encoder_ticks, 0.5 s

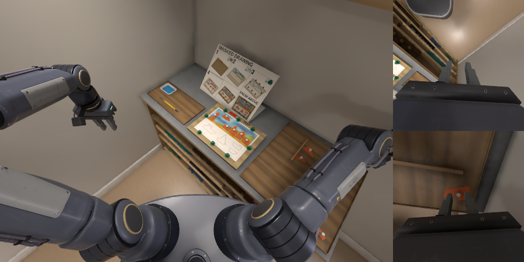R joints 48 64 -52 36 41 73 48, 339 -751 62, 0 1 -100, 84 -55 -1, 28. L joints 21 9 11 103 -24 66 0, 397 335 273, 0 0 -100, -1 100 0, 30. Torso joints 567. Base. Head 0 56. Camera 44 -2 768, 56 0 -83, 0 -100 0
2594,2773,1452,2462,2509,2876,2593,28,2288,2153,2178,3225,1775,2797,2049,30,567,0,0,2048,2049,2684

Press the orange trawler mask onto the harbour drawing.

2625,2792,1455,2403,2510,2895,2608,28,2287,2154,2178,3225,1774,2798,2050,30,567,0,0,2048,2049,2684
